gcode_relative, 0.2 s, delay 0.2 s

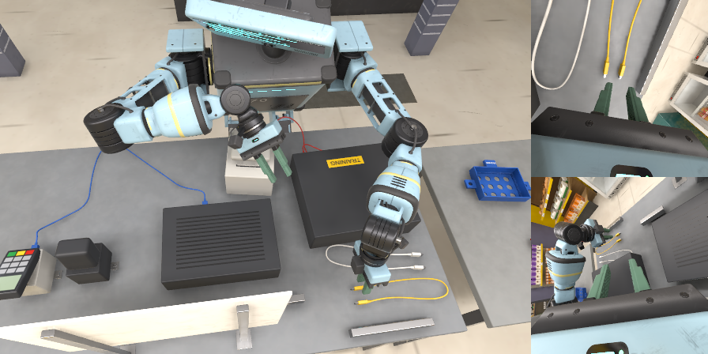R 486 -29 292, 64 45 -63, 1 -82 -58, 34. L 729 178 96, 31 2 -95, 95 4 31, 26. Base. Camera 922 -155 1012, -51 11 -85, 12 99 5

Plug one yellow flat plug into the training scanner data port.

T2 G91 G1 X0.1 Y-0.2 Z-5.8
